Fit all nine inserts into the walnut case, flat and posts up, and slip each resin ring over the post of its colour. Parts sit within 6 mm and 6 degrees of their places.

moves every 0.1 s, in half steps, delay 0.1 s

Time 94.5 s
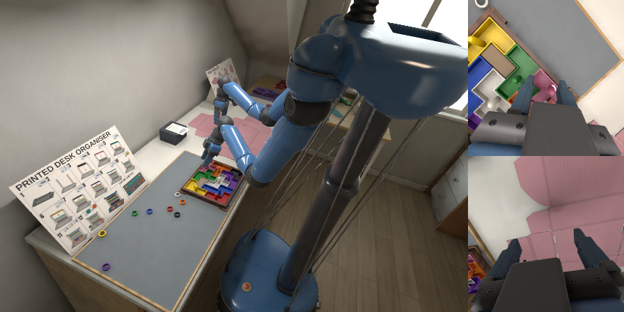C537 R502685570500600500540500592094e562644520 L484698482468594490469499595042e540652417

L455502414508448481500
L455500414510446482500
L455500414511446483500
L454500415513448485500
L454500417515448486500
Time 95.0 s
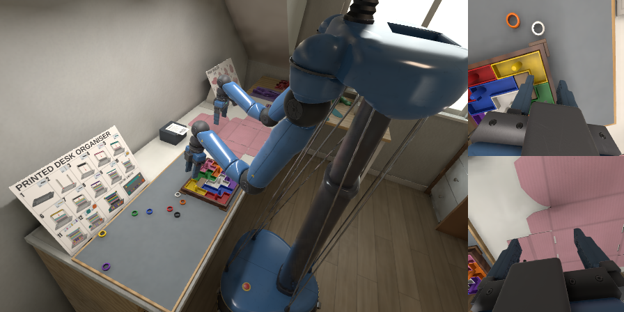C537 R501685570500600500540500592094e562644520 L472698458491599490427500568042e535653410

L455502420516450488500
L461510434513458491500
L471520450510470495500
L483524472504484499500
L495522490
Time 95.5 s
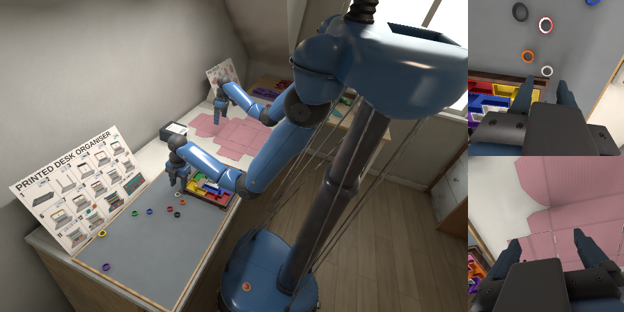C537 R501685570500600500540500592094e562644520 L462702442500600500408500540042e532653404

L500514500
L502508501500500500500
hold
hold
L500500500
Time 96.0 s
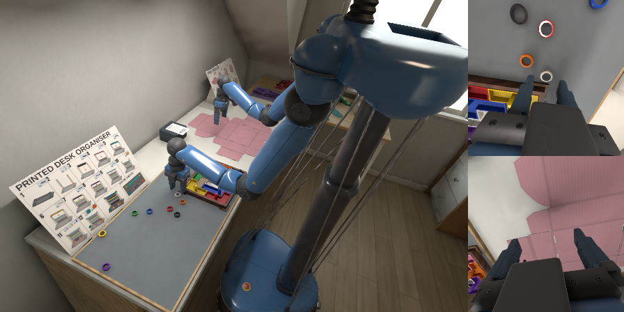C537 R501685570500600500540500592094e562644520 L462704442500600500408500539042e533653404

hold
L500500500
L500510500
L500520500
L500526500
L500530500500500500460
